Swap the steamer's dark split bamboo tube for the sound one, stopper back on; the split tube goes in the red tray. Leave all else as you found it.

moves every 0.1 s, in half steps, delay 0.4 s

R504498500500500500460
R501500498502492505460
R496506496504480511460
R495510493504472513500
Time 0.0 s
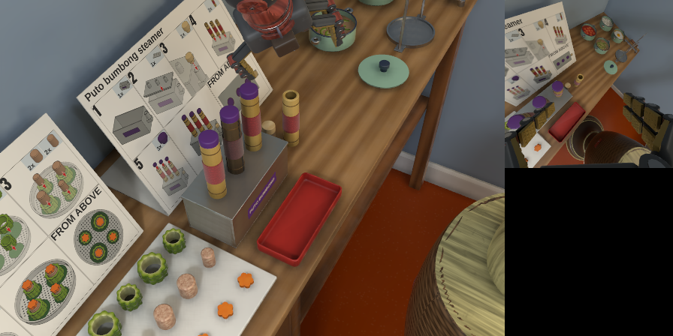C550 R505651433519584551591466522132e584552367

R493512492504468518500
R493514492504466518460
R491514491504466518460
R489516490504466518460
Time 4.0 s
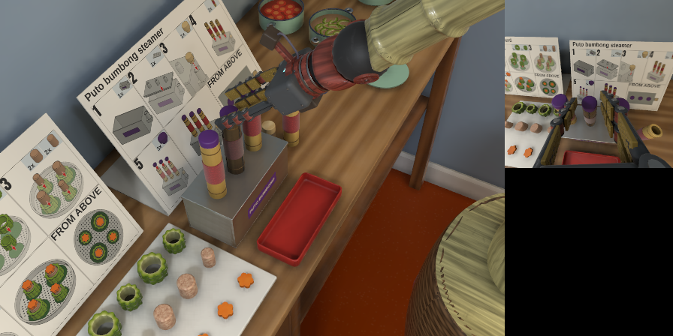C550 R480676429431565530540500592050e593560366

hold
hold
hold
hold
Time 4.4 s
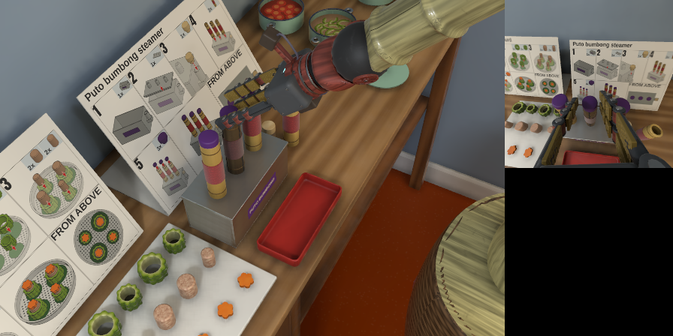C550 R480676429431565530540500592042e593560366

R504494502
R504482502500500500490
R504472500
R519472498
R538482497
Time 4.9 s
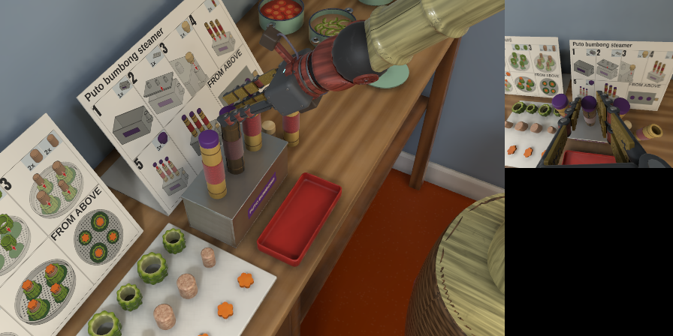C550 R480676429431565530540500592032e593560366

R560500501500502500500
R572518507
R570540517500502500500e501506498
R556556526500504500500
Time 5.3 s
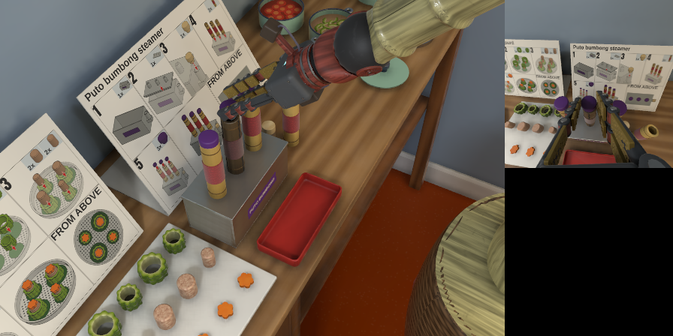C550 R481672429431566530540500592032e595557365

R540574536
R527580540501504498500
R517584542
R509582540502504501500
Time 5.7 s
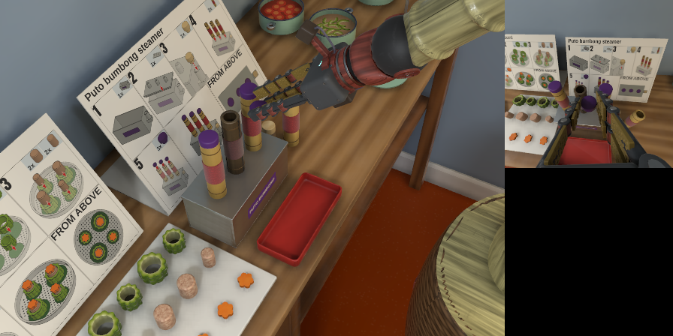C550 R495676430431565531541500591032e599556361

R502572532502504501500
R496558521
R498536508
R500518500500502500500
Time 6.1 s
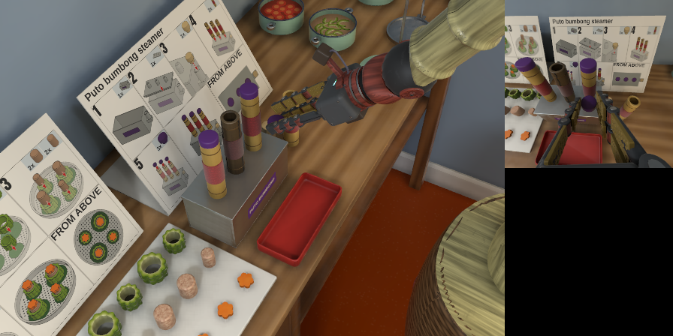C550 R501694438432566532542500591032e590564371

R501504498
hold
hold
hold
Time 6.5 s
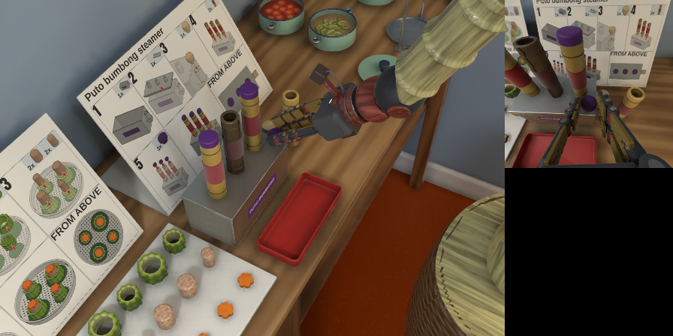C550 R500707443432565533544500590032e583572379

hold
hold
hold
hold
R500496500500500500518
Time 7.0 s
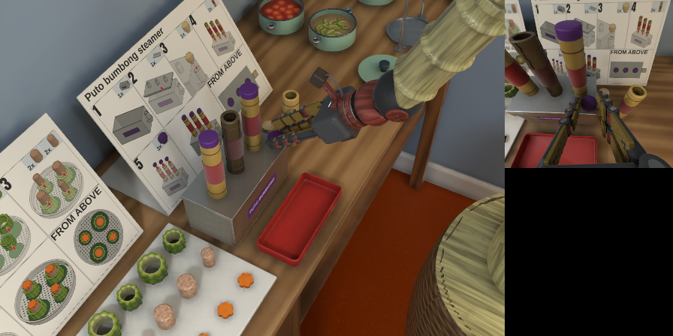C550 R500708443432565534544500590032e583573380

hold
hold
hold
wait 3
R503498499
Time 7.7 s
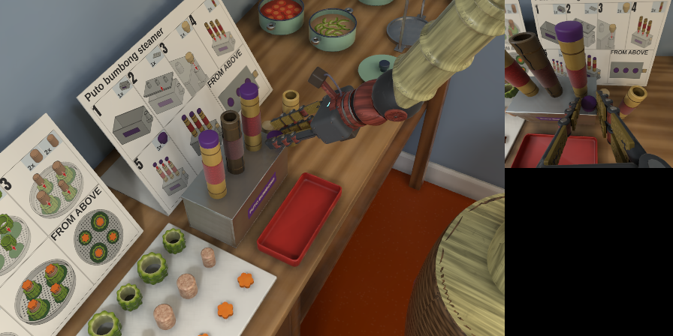C550 R500708443432566534544500590034e583573380

R511486492
R524464479
R524442461502498501500
R507428441501496503500
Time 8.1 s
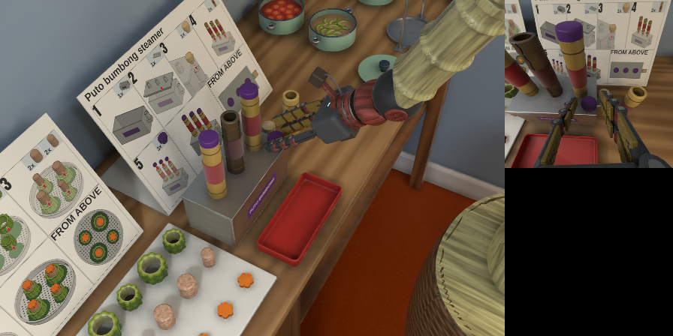C550 R500708443432566534544500590050e583573380

R476428432501494503500e544472444
R447438437501494503500e531484464
R430458458499494502500
R429480482
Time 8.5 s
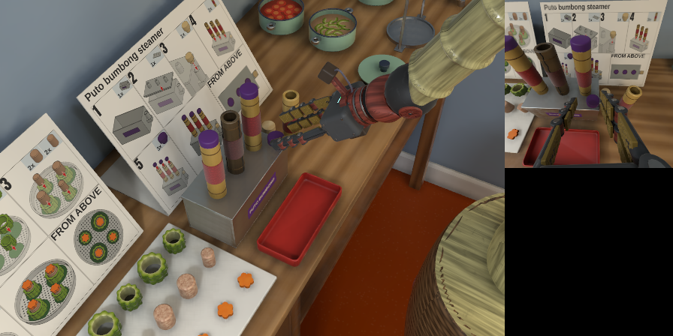C550 R503700437432565534544499590050e589569372

R436494503499496502500
R445502515
R463504515
R486500506
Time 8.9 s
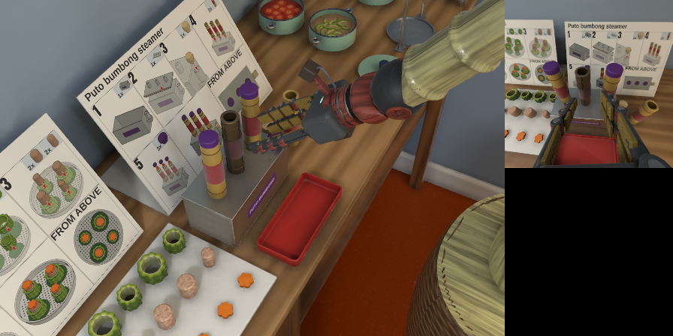C550 R492689426430564532541499591050e596566364

hold
hold
hold
hold
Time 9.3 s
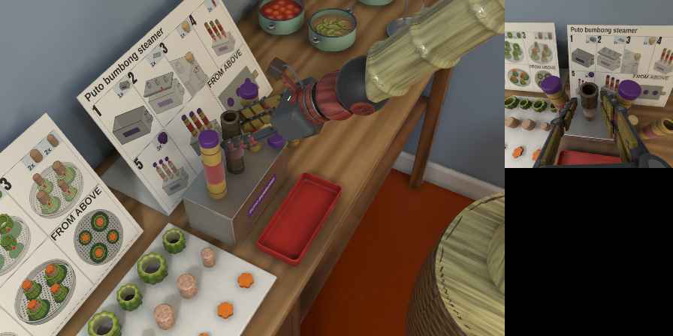C550 R481690428430564531540500592050e589568368

R499498502
R501498503
hold
hold
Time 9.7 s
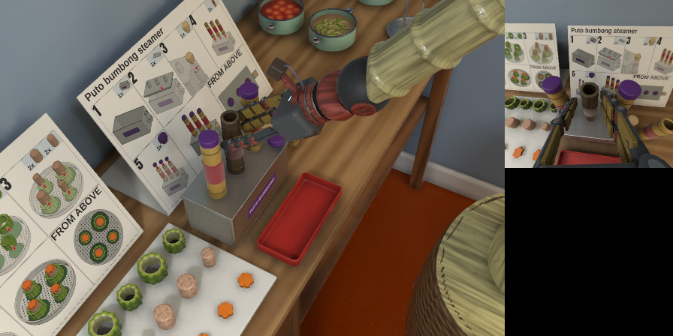C550 R481690428429564531539500592050e589568368

hold
R503496499500500500474
hold
hold
hold
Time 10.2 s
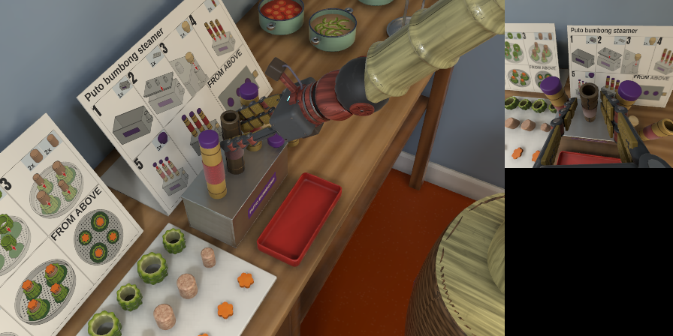C550 R481690428429564531539500592050e589568369

hold
hold
hold
hold
hold
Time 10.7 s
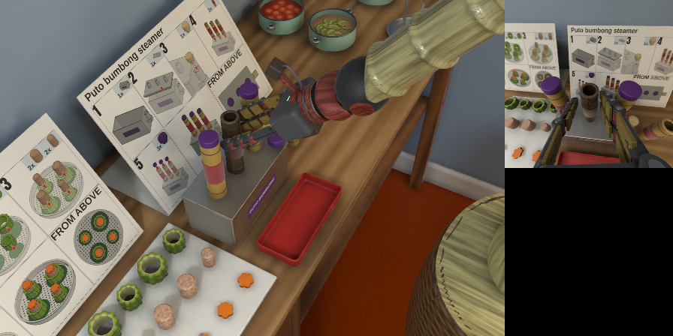C550 R481690428429564531539500592043e589568369

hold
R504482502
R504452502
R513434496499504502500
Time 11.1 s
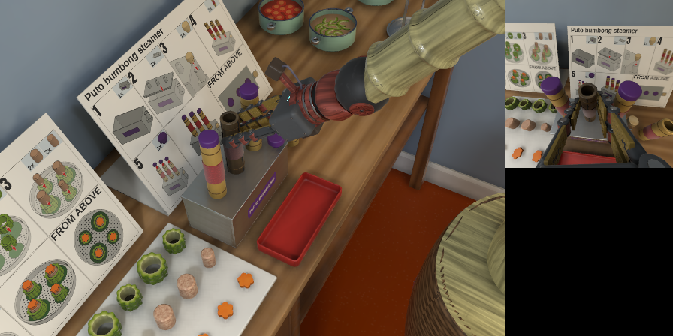C550 R481690428429564531539500592033e589568369

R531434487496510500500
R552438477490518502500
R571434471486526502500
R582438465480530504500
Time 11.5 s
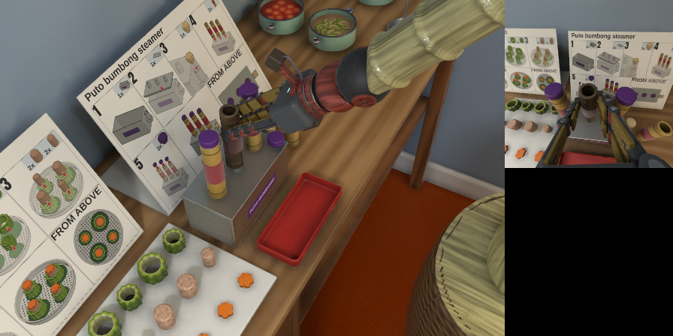C550 R481684429429563531540500592034e591566368

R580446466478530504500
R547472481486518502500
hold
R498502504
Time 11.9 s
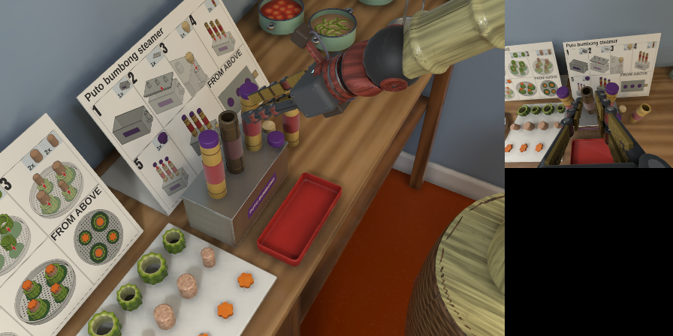C550 R493670423433565536553508584024e607561357

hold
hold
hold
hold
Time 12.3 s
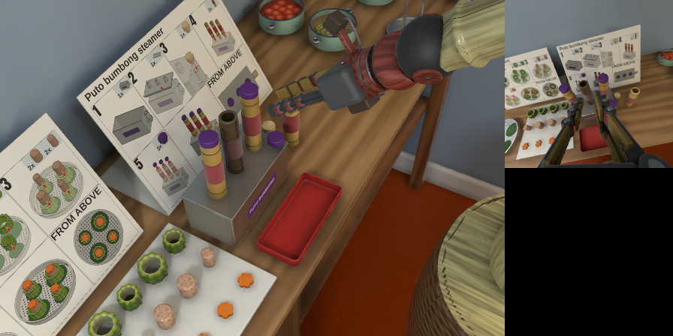C550 R501665419436567538562515577024e619558350

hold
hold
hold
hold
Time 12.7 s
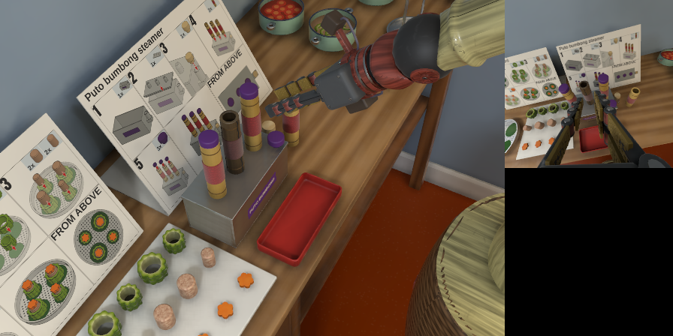C550 R501665420437567538562515577024e619558351

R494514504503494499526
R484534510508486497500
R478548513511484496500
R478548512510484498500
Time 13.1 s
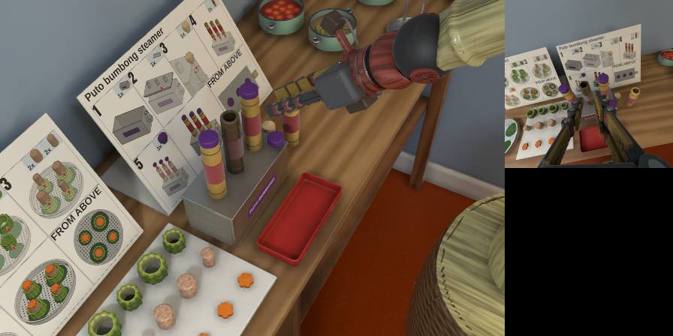C550 R501665420437567538562515577024e618558351

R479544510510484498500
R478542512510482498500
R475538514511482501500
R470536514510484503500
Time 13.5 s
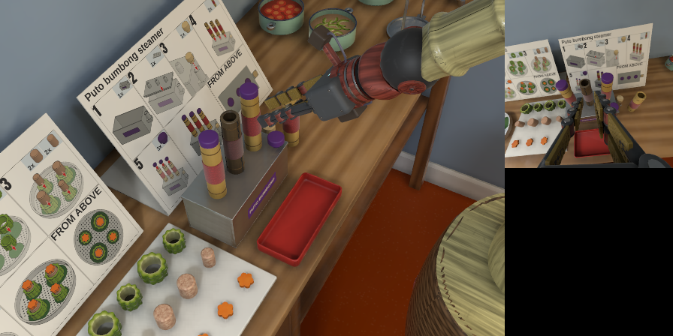C550 R497674422435567536555509583024e612559354

R468528515508490502500e454518533
R467522517505494503500
R464518518
R468516515
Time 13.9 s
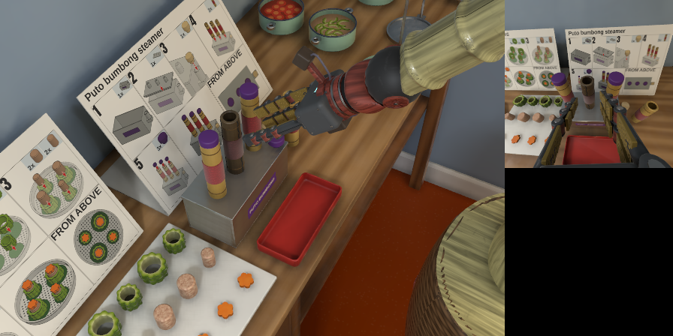C550 R491683424431565532543503590050e601563361

R482506509500500500500
hold
hold
hold
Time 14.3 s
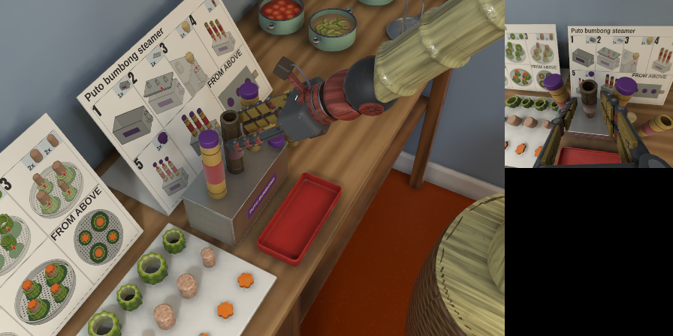C550 R483689428429563531540500592050e591567367

hold
hold
R499498502
R498498504
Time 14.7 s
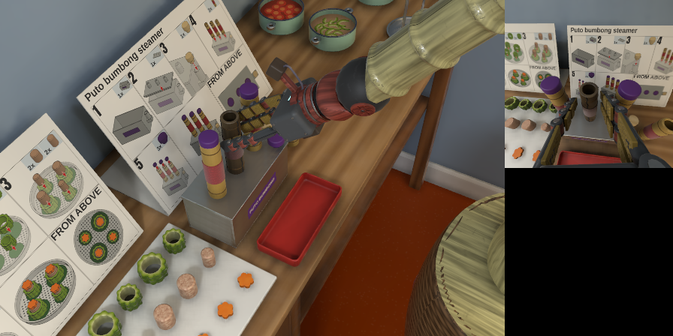C550 R481690428429563530540500592050e589568369

hold
hold
hold
hold
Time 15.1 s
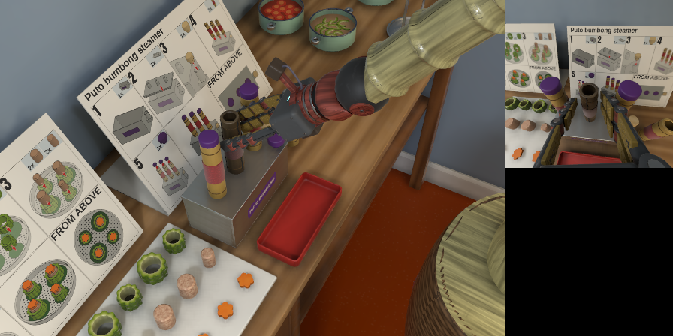C550 R481690429429563530540500592050e588568369

hold
R503496499
R505496498
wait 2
R502496501
hold
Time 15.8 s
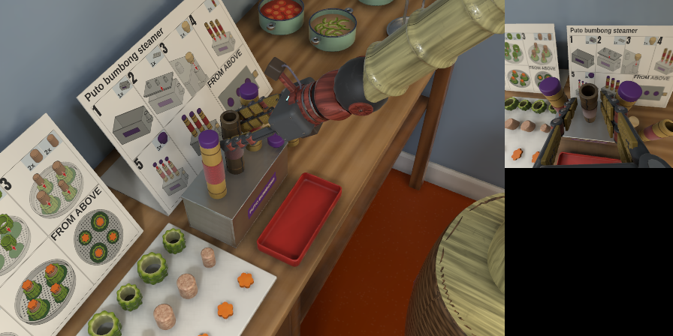C550 R480690429429563531540500592050e588568369

R502496501500500500474
hold
hold
hold
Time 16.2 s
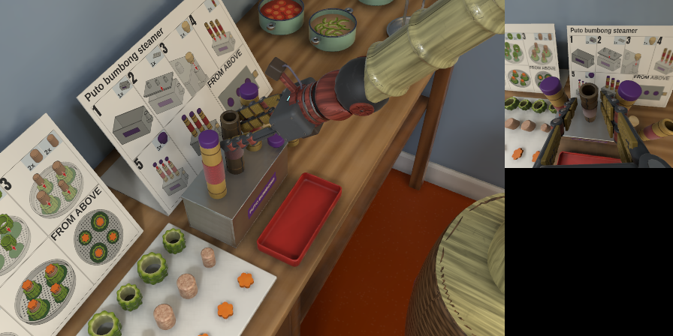C550 R481690429429563531540500592050e588568369

hold
hold
hold
hold
hold
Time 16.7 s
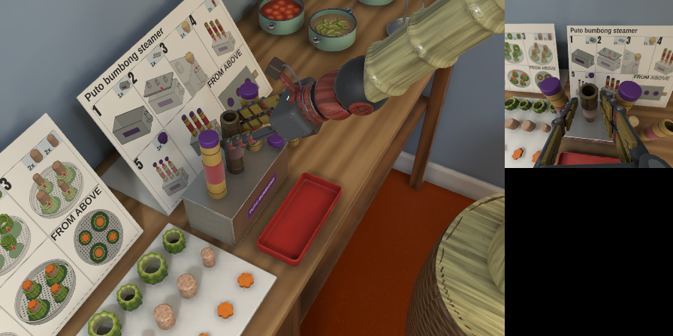C550 R481690429429564531540500592044e588568369

hold
R504474500
R504436500
R513416496499504502500
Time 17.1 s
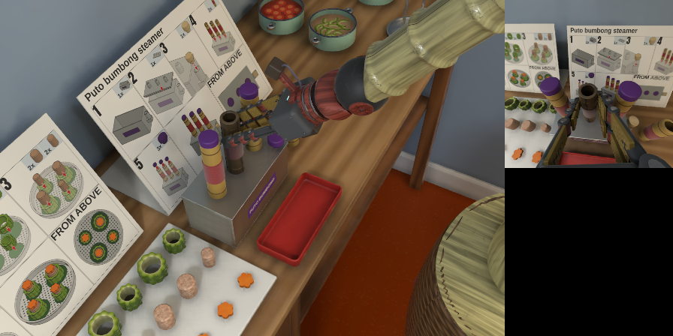C550 R481690429429564531540500592032e588568369

R531426487497510501500
R553436480492518503500
R576438473486528502500
R588442468480532504500
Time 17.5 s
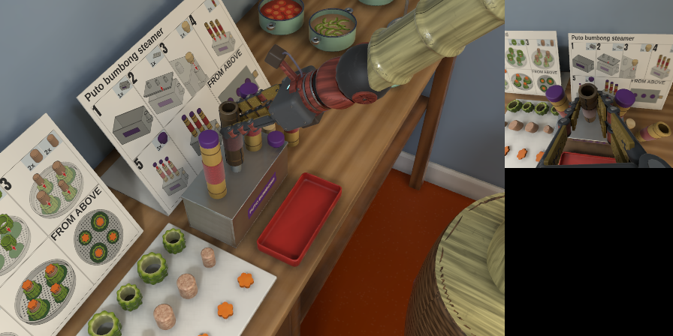C550 R481681429429563531540500592032e591565367

R590446467478532504500
R587462474476532503500
R580482480475530501500e564488458
R570504486474528498500
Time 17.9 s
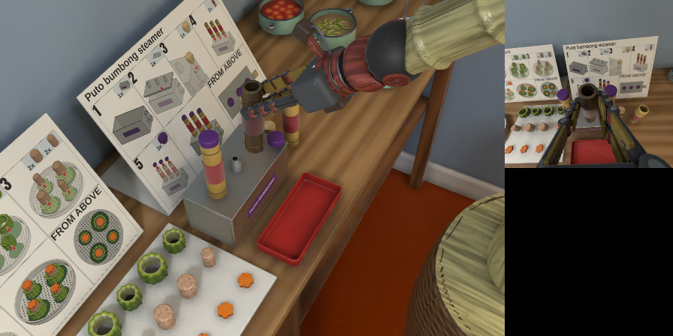C550 R494668424433565537554507584032e608560356

R555526492472526493500e510502485
R537546503471524487500e476502503
R520552510470522485500
R507552513470520485500
